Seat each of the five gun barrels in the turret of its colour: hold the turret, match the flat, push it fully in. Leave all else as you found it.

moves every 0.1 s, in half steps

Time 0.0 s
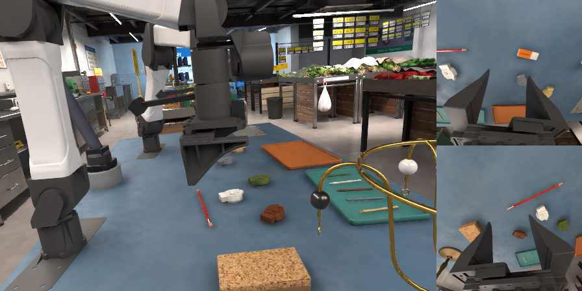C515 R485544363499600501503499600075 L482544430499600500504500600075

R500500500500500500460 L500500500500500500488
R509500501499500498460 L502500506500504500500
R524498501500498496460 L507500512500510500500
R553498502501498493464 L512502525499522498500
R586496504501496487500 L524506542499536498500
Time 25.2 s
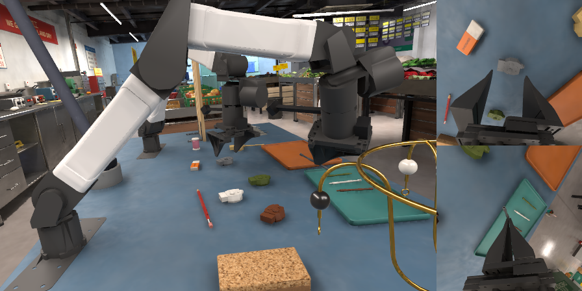C515 R549553389522590538553456573003 L500561444498600500589501545063

L495532498
L495542498500500500500
L493542499
L493538499502500499500
hold
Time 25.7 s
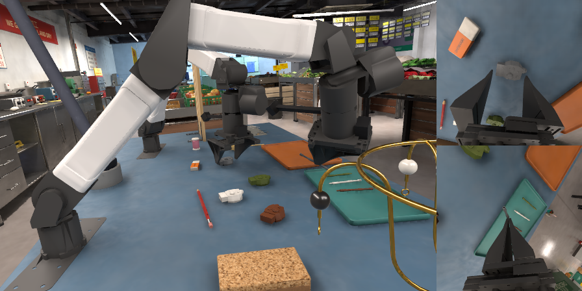C515 R549553389522590538553456573003 L500566444500600499589501545063

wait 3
L496506502
L498502501500500500500
hold
L497502499
hold
hold
L498500501500500500497
hold
hold
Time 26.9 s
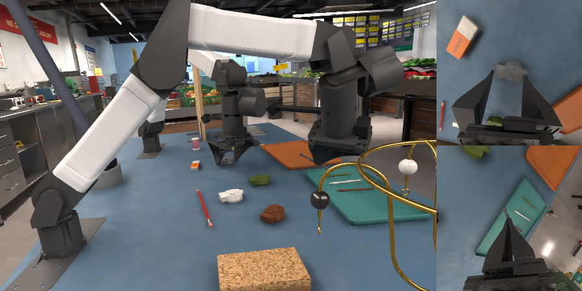C515 R549553389522590538553456573003 L500567444500600499589501545060

L497502499500500500497
hold
L498500501500500500497
hold
L497500499500500500497
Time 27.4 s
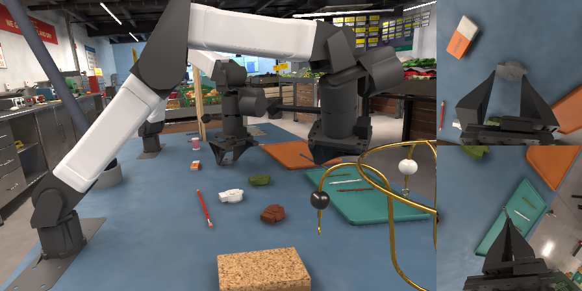C515 R549553389522590538553456573003 L500567444500600499589500545054

hold
L498500501500500500497
hold
L497500499500500500497
hold
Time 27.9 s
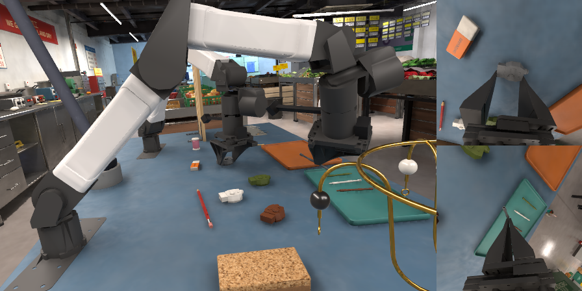C515 R549553389522590538553456573003 L500567444500600499589501545046

L498500501500500500497
hold
L497500499500500500497
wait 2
R492486501505504502500 L501488497
R489482505509508505500 L502474495497500499500
R483478507515512511500 L506458489494502496500
R479472511521516515500 L511446478489506494500
R471466514526520522500 L522442465480514489500
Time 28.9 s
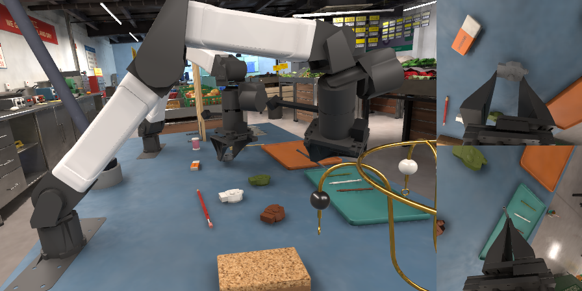C515 R547551390519588543559455567003 L500564443500600498589501545046

R466460518528524525500 L532446450472524483500
R466456516531526528500 L540462434463534478500
R466454516532528530500 L549476419456542472500
R467452514531528533500 L554482409452548468500
R467452514531526533500 L550482411454550462500
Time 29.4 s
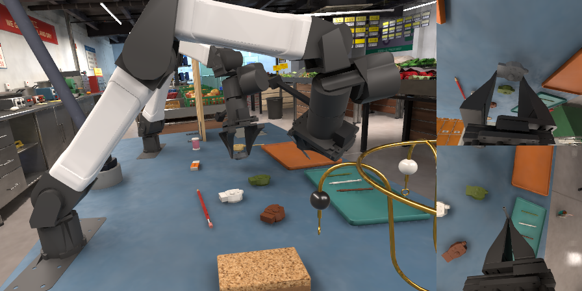C515 R540545394511581558579458545003 L510558430512595472597495523046

R469452513531526533500 L547476409456552460500
R470454512529526534500 L546468410457552457500
R472454511529526534500 L544464411458552455500
R473452509530526535500 L539466415461550451500
R474450506530526535500 L532476420462548449500
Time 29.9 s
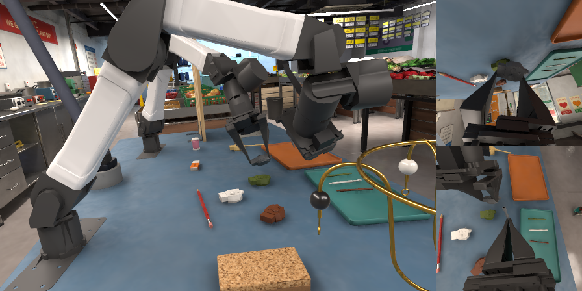C515 R534536397503568573595475519003 L521554411523574437593463491046

R478450505528524536500 L526490427466546447500
R479450502528524536500 L517496435467544444500
R481452501528524536500 L508496441466544443500
R482452499528524538500 L499494451468542442500
R484452498528522538500 L490492461471540440500
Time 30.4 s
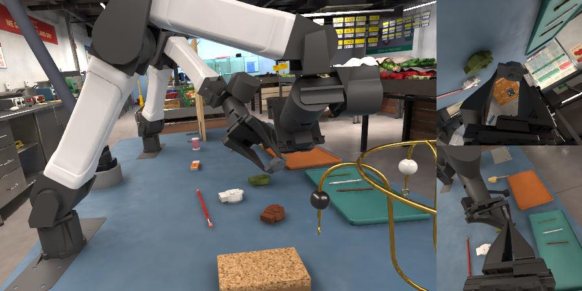C515 R531529397501555583600496501003 L526552399526548416568429481046

R486460497527520534500 L478492472473536440500
R488468496524518531500 L469490482473534440500
R487482499519514525500 L465486493477530444500
R487492501514510518500 L464480497480524450500
R486502503511506511500 L467482498484518461500
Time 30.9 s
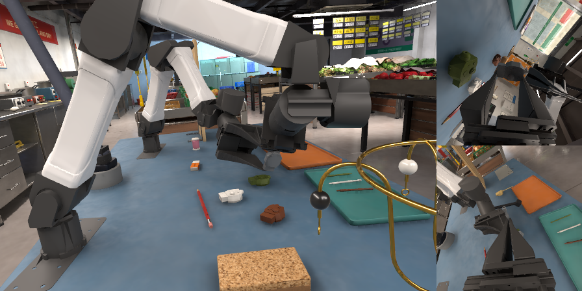C515 R529525398500543590598519491003 L521547395521521404528405485046

R489504505 L476488503489512472500
R493502505
R496496502502500499500 L487506501
L491510499501504497500
hold
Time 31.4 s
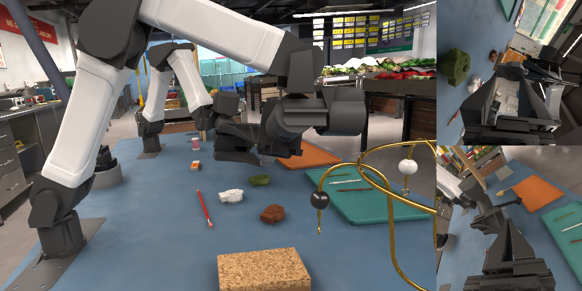C515 R528528398499541591597522491003 L519544396518513403515402489046

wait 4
R503494501
R504502500504498498500
R508512499
R509522496504498500500
R509528496503498503500
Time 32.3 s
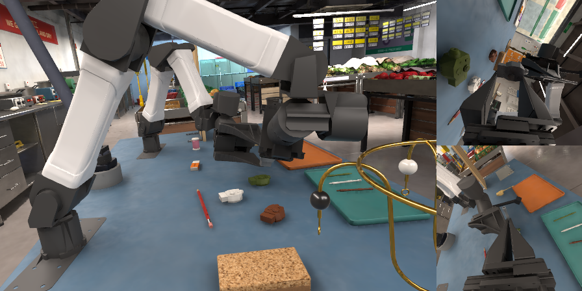C515 R528529398499540592597522492003 L518544396518513403515402489046

R507526495503498503500
R507518495503498501500
R505512496
hold
hold
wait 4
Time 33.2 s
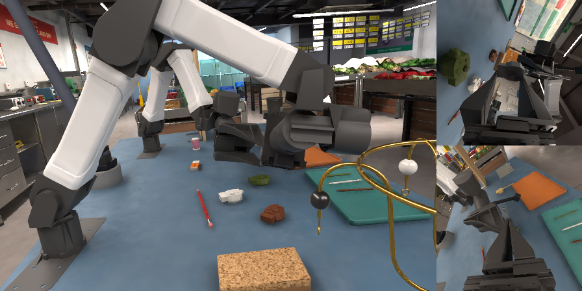C515 R529533397497540592597523493003 L518544396518513403515402489046

R503508497503500501500
R501514497504500500500
R498518496
R497518497506500500500
R494518496
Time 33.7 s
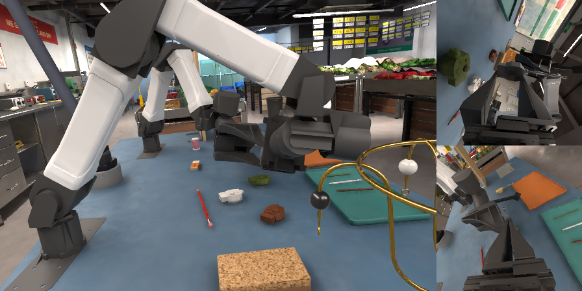C515 R528535397497538592597522494003 L518544396518513403515402489046

R495516498
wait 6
R497520497497498503500 L501480497494502491500
R493528499493498505500 L505452496487500484500
R491536499490498506500 L506422493482500477500
R490544497484496509500 L511392495476498469500
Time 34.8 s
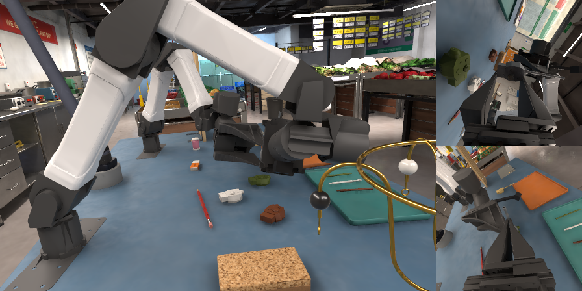C515 R528535398496538593597522495003 L519544396519513403514402489046

R485560495479494511500 L510358494468498459500
R480576493473492513500 L511320495459498448500
R475590491467492515500 L509284496450498436500
R469606489461490520500 L506248500442496426500
R464622486455488523500 L504218505434496417500
R459636484450486525500 L503186514426494407500
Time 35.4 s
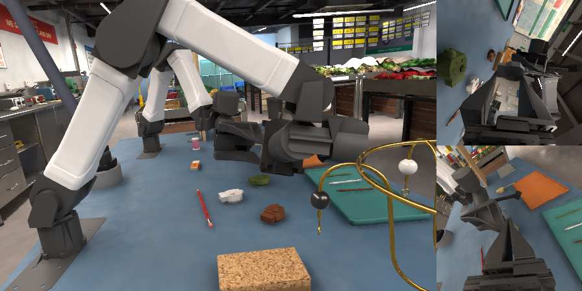C515 R527536398495539592597523495003 L520541396520511403511401491046

R454650482447484528500 L495158519420494399500
R449662480441482530500 L489126526412492389500
R441676477436480533500 L482092535403490380500
R436686474432478534500 L477066544397490369500
R433688473430478535500 L476062547395490370500
L475066545
R438678475436480533500 L481088538403490378500
R444666480439482531500 L487114531408492384500
R448656482443484530500 L493140525416492394500
R453646485449484527500 L498166516421494401500
R458632487453486523500 L502194510428494408500
R465620488457488522500 L504220505434496417500
R469608489462490518500 L507248501441496425500
R475596491466490516500 L511276500447498433500
R479584491469492515500 L512304497454498441500
R484572493475494512500 L510332492460500449500
R487560495478496509500 L510360492467500457500
R491546495483496507500 L510390492474500467500
R495530498489498505500 L508426493482500477500
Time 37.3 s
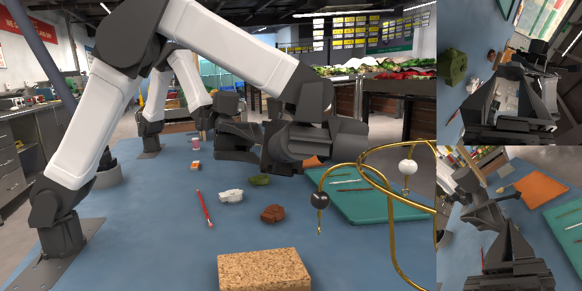C515 R527536398496538592597523495003 L519542396519512403513401491046

R499514498494498502500 L504460494490500487500
R503498497499500498500 L499494498499502498500
R506484500505502496500 L494524502507502506500
R507476501507502495500 L488538503511502511500
R508472499509502494500 L488548507512502514500
R508472499 L488550507
hold
hold
R500500500500500500500
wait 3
R502496499502500499515
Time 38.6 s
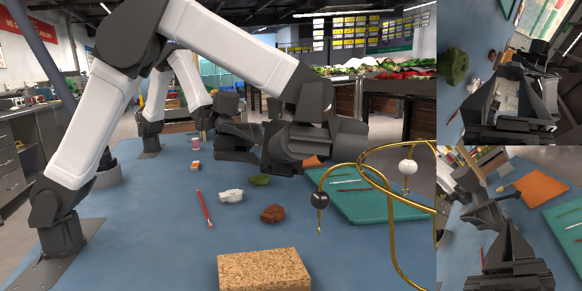C515 R527536398496539592597523495003 L518544396518513402515402490046

hold
hold
hold
hold
hold
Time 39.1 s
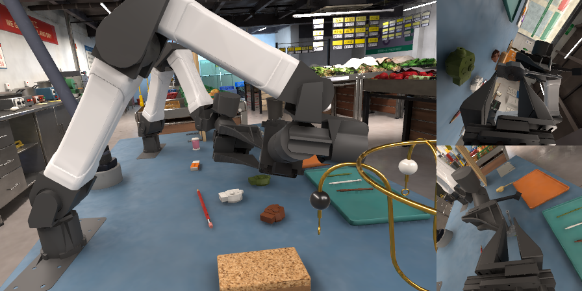C515 R527536398496539592597523495018 L518546396518515403517402488046

hold
R506482493507502497500
R512472487509504496500 L491528506507500508500
R512476478506500493500 L490518506506500510500
R508488473496496491495 L489504511507498512500
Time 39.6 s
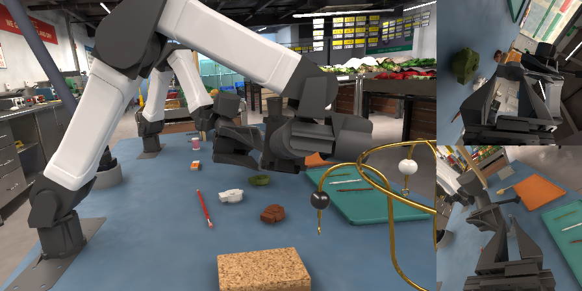C515 R528533395497536593598520495018 L517547396517518403520403486046

R504504479487488484500 L480486521508492520500
R500518489479480476500 L473466535509486529500
R502532504470470465500 L458458552514480540500
R506544510465464456500 L450464563520474548500
R508550520463460450500 L451484570525470557500
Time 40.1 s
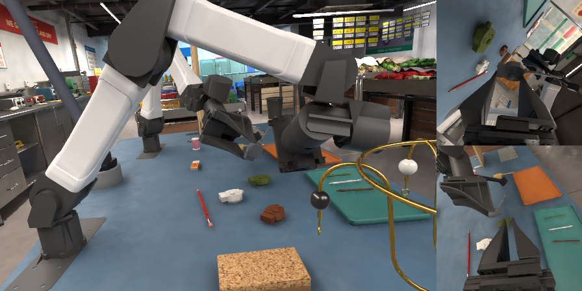C515 R529536394493551586600501508013 L512543404522530407543411481046

R512552523462458449500 L458504571529466560500
R517552521463456446500 L469526567531464561500
R525550518463456446500 L480530556530462559500
R531548513462456444500 L487522548531460554500
R536546514462458444500 L488512550529458551500
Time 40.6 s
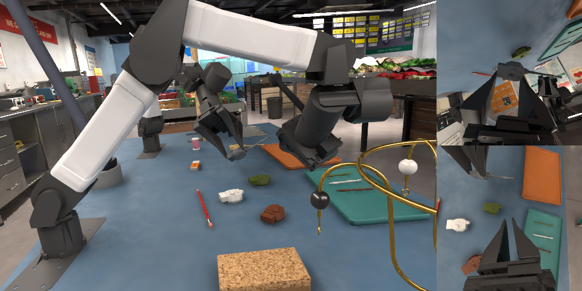C515 R532546399495577564583468545013 L505550419523564427584449482046

R541544511462456444500 L483510554533456549500
R546542512461456447500 L475512560535454548500
R552542511461458447500 L468512569539452549500
R557544512459458448500 L464504575542450545500
R563544511458458446500 L467498572543450543500
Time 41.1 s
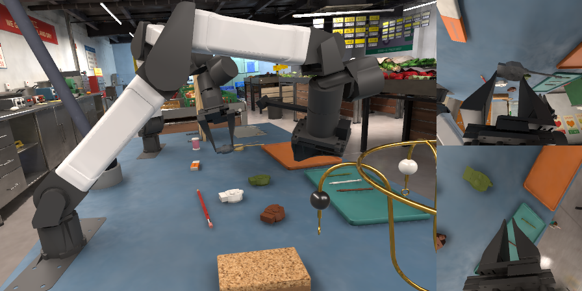C515 R542554401511590541550459577013 L499551433517587454599484505046

R571542514458458446500 L477496566546448538500
R575536515457460446500 L493504551547448535500
R578528518455462447500 L510516539547450531500
R580518521455464447500 L521536526543456526500
R581510523453464448500 L525554518536464520500
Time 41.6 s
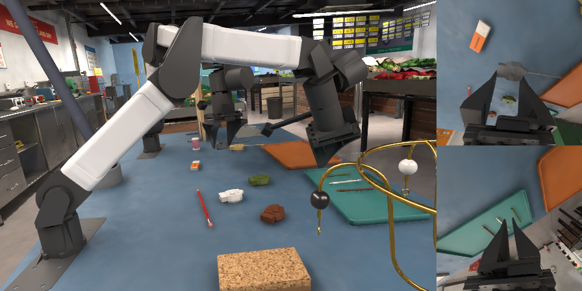C515 R557559404538590519512475596013 L498555442504599488593500536046

R577508525455468453500 L519568514529474514500
R568512524459472458500 L512572514521482509500
R554520521466480469500 L505562513513490505500
R540524518474486478500 L506546509505494502500
R523530514483492490500 L501534508
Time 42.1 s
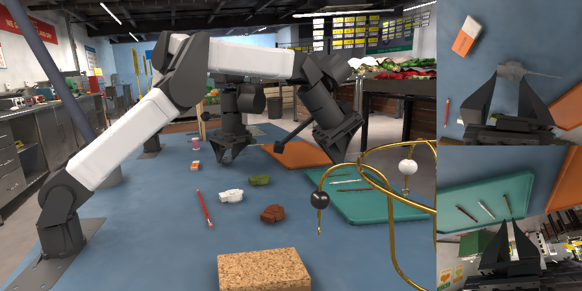C515 R568561407558582504492500600013 L500566443500600498590501544046

R512532508 L499528509
R507524506
hold
L499512509
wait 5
R495532498495498504500 L499512509503496503517
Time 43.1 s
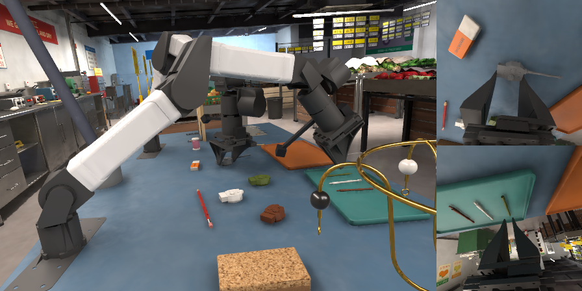C515 R569562408559580504492502600013 L500567443500600498590501544046

R490542497496498506500
R487550499495500509500
R487550501
R489544500
R491540499498500505500 L499512507
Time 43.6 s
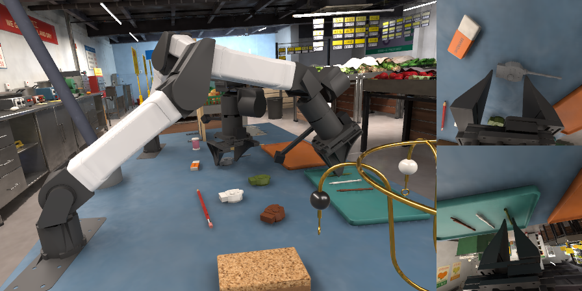C515 R568567408558582503491503600013 L500567443500600498589501545063

hold
hold
R488526498498500505500
R490518497498500505495
R490518497
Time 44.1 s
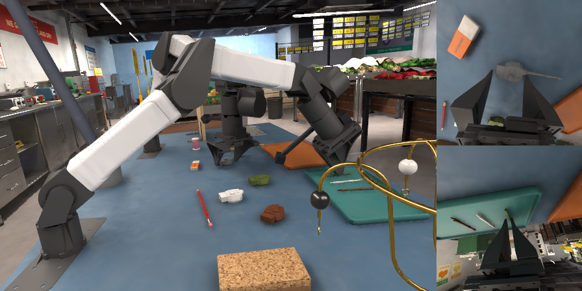C515 R569567408558581503492503600006 L500567443500600498589501545063

R489516500498500505497
R489516500
R490516497498500505497
hold
hold
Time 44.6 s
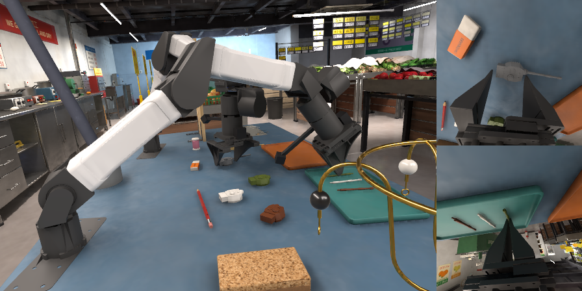C515 R569567408559581503492503600003 L500567443500600498589501545063

R489516500500500504504
hold
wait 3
R494500500499500503500 L502496504502498499500
R496482500500500500500 L502480499499498498500
R495458493502498499500 L506462493498496496500
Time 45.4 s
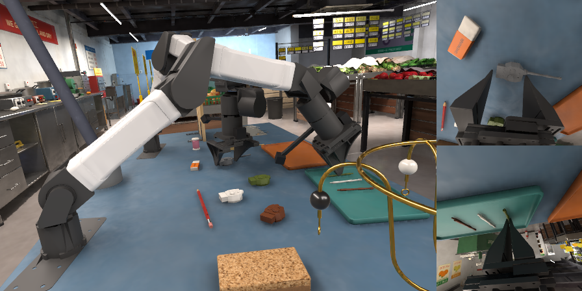C515 R569567408559581503492503600003 L500567443500600499589501545063

R491436482500494500500 L515444483494492490497
R480416463498484501500 L531436464489484479500
R472406436495476504500 L542440444483476470497
R454414404493468509500 L552458421477468464500
R435434382492460516500 L559472400470460458500
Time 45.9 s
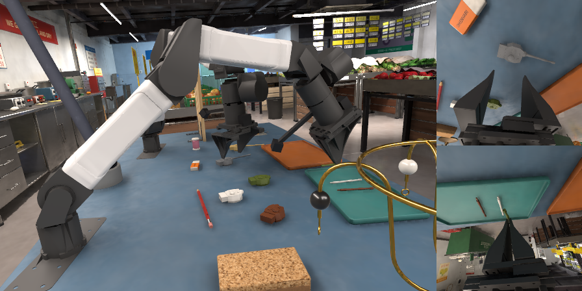C515 R564555399555583507479505598003 L505559436513599493583493556057

R412456374492454523500 L562480386463454457500
R395468379495450526500 L559480381459450458500
R381474389499448524500 L558482382456452462500
R376474397504448520500 L552490388457454468500
R383474414507454512500 L538506409462462476500
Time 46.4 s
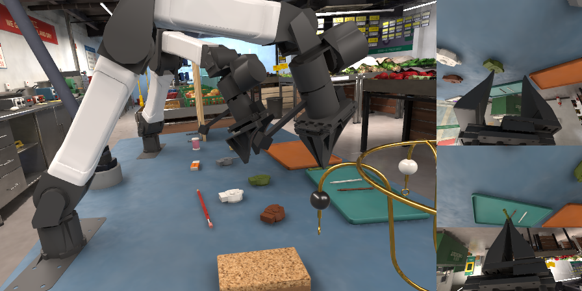C515 R544549373536591520446503584003 L517554414545586477556492582057

R397476432510460509500 L525522429470470484500
R424482456509472505500 L512532454481482490500
R446488472508480503500 L503538475490490496500
R466492486 L498536490
L497530497500498500500
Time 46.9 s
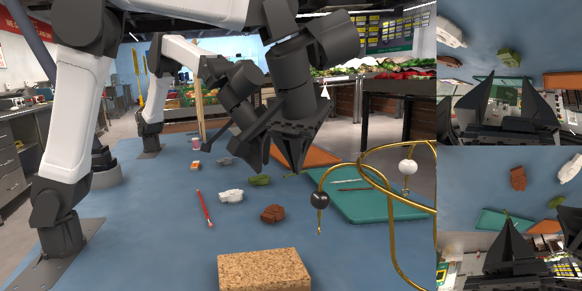C515 R530546363527591531431496572003 L521557404556578471544502590057

R488494498
hold
hold
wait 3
L496524500
L496532500
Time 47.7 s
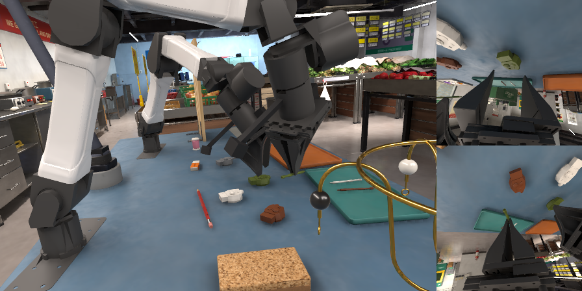C515 R529546363527591531430496572003 L521558404556577471544502590057

L494544500
L492550501
L492548501
L494540500
L496530502501498502500
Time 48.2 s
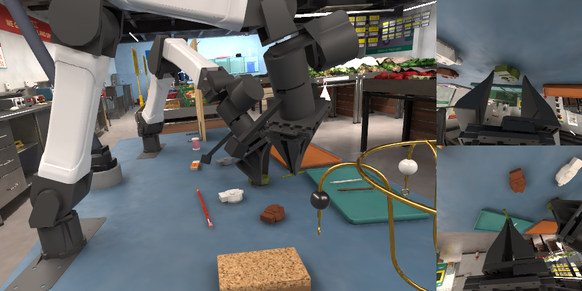C515 R529546363527591531430496572003 L520565404556578471544502590057

L496522502
L494518502503498501500
L496516502
L498510501
L500502500500498500500
hold
L499502498
L499502498500500500500
hold
L499502498500500500497
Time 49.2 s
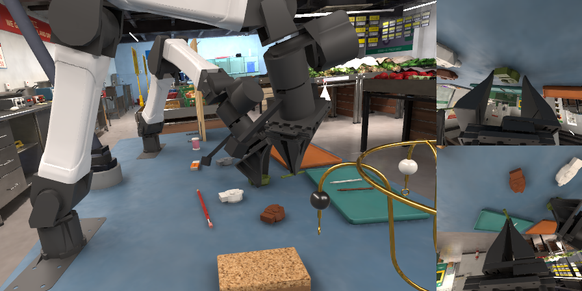C515 R529546363527591531430496572003 L521565404556578471544502590056

hold
L498502496500500500497
L499502498
L500502500500500500497
L499502498
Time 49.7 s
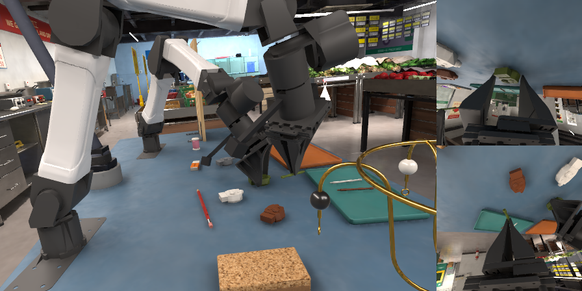C515 R529546363527591531430496572003 L521565404556578471544502590048

L499502498500500500497
hold
L499502498500500500497
hold
L500502500500500500497
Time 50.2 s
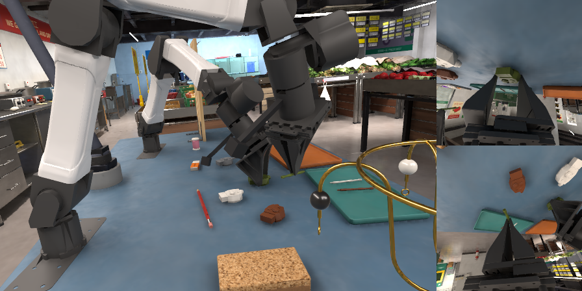C515 R529546363527591531430496572003 L521565404556578471544502590041

hold
L499502498500500500497
L499502498
L499502498500500500497
L500502500
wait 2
R484494504502494499500 L501486497
R474494511504488500500 L500470496497500499500
R457492517507478501500 L498454494497502499500
R443492523509468501500 L491440495496508502500
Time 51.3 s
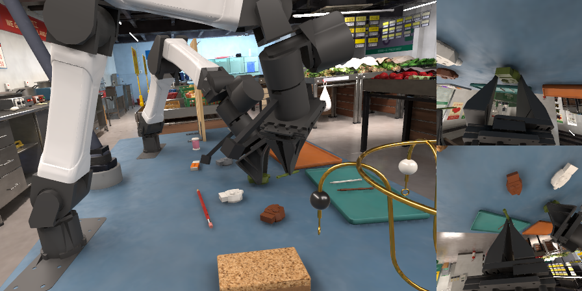C515 R526546365525591534426495567003 L520564404555578471544502590040

R424492531512460502500 L476434495497520508500
R413494540513454501500 L458436491497532514500
R406496545517450500500 L436454491498546522500
R400498547519450499500 L419474496499556530500
R398500546523450497500 L399486500499564535500
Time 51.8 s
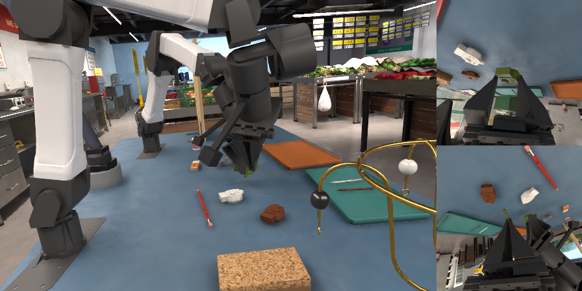C515 R512546371513587547411490543003 L512558404540584463560507580040

R398500546524452495500 L393486507496566538500
R395502545526452494500 L390478510490566539500
R393502546526454494500 L384474513484566539500
R391502544527456491500 L381466516478564541500
R391502544530458490500 L383458520474560543500
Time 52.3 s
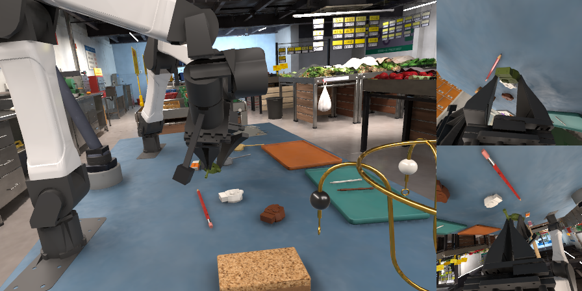C515 R489547380495577564401489506003 L487555405489585449585535539040

R391502544532460489500 L382446518471558544500
R397502544532462489500 L386436518464554545500
R413498546528468489500 L397430518461546542500
R430496546521476489500 L407428516460540540500
R448494543515484494500 L428434514464530534500
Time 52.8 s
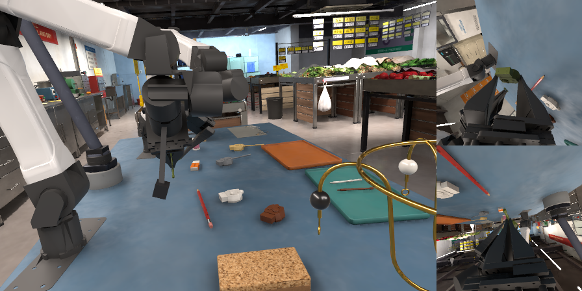C515 R470547389484564575402499480003 L465544408445560443576565495040

R463494537 L446444511470522527500
R478496526506496500500 L464462508481514516500
hold
L491484504
hold
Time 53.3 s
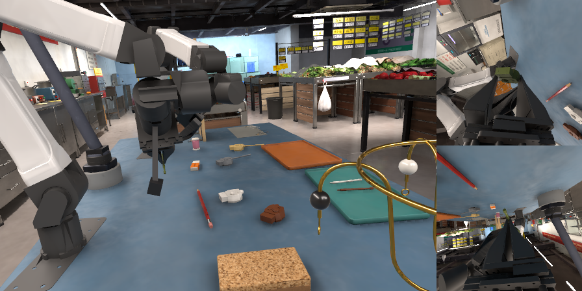C515 R465546394481561577403501476003 L458538409433546442567572480040

L496488502
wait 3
R502498506500500500500
R506496509498500501500
R508494514497500503500
R510490520496498506500
R511490521496498506500
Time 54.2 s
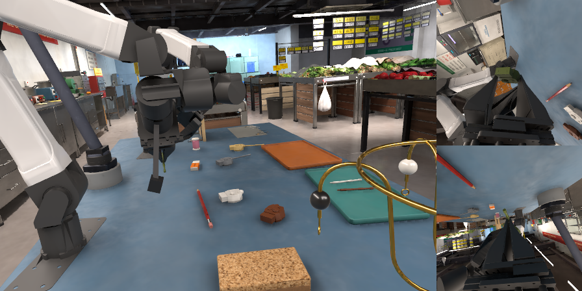C515 R465546396479561576403498475003 L458538409433546442567572480040

R510492520495498504500
R508496514
R507498508498500501500
hold
hold
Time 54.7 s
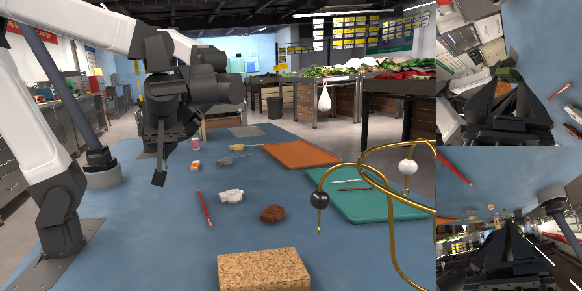C515 R466545398477562575403495475003 L458538409433546442567572480040

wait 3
R500496506502500499500
R496496510504502498500
R495494513
R494494511506502498500
hold
